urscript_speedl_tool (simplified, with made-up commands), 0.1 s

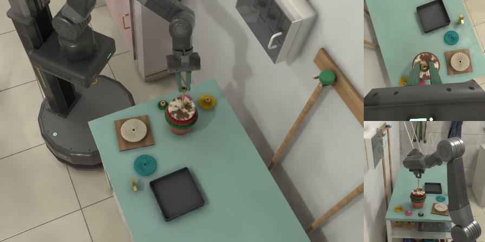R 69 1177 803, 8 89 -45, -99 0 -17, 20. Base. Camera 1454, 5 87 49, 100 -5 0

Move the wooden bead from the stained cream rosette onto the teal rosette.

speedl(in_tool([0.059, 0.074, 0.035, -0.09, -0.01, 0.15]), a=5)
rq_move(216)
set_base([0.000, 0.000, 0.00])
